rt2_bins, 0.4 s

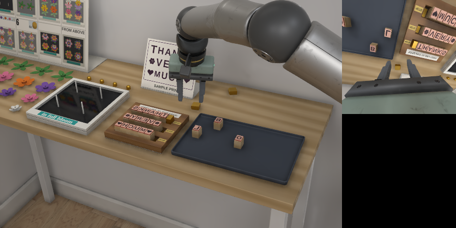R 654 -223 78, 9 -12 -99, 94 34 5, 44. Base. Camera 205 720 705, 40 -74 -55, -89 -45 -4

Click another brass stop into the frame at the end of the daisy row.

0 127 121 128 157 135 77 153 128 128 128
